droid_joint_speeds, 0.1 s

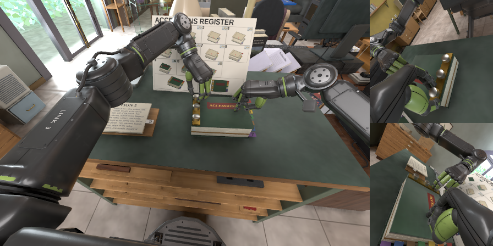R joints 67 51 -57 94 115 -61 -46, 497 -130 69, 7 35 -94, 19 92 35, 0, tips 21 44 80, 17 49 125, 6 44 75, -10 40 66, -20 34 61. L joints 93 3 -81 32 122 -103 -95, 541 19 82, 0 -1 -100, 65 76 -1, 27, tips 15 -25 125, 24 -68 126, 7 -68 125, -10 -40 66, -22 -39 59. Torso joints 321. Base. Head 7 49. Camera 98 8 427, 65 8 -75, 12 -99 0

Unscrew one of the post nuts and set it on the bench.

[0.00, 0.00, 0.00, 0.00, 0.00, 0.00, 0.00, 1.00, 0.000, 0.000, 0.000, 0.000, 0.000, 0.000, 0.000, 0.000, 0.000, 0.000, 0.000, 0.000, 0.000, 0.000, 0.000, 0.00, 0.00, 0.00, 0.00, 0.00, 0.00, 0.00, 0.71, 0.000, 0.000, 0.000, 0.000, 0.000, 0.000, 0.000, 0.000, 0.000, 0.000, 0.000, 0.000, 0.000, 0.000, 0.000, 0.000, 0.000, 0.000, 0.00, 0.00, 0.00]
